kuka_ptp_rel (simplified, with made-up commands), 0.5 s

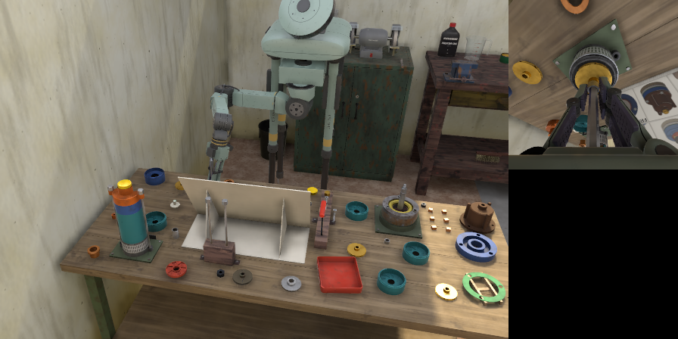R joints 96 91 -83 116 -98 86 -130, 628 -303 110, 24 -14 -96, 50 87 0, 19. Torso joints 617. Base. Camera 2135 210 1142, -83 -18 -53, -21 98 0

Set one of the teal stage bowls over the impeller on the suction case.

PTP_REL {A1 0.09, A2 -0.05, A3 -0.02, A4 0.12, A5 -0.14, A6 -0.10, A7 0.05}
GRIP(30.8)
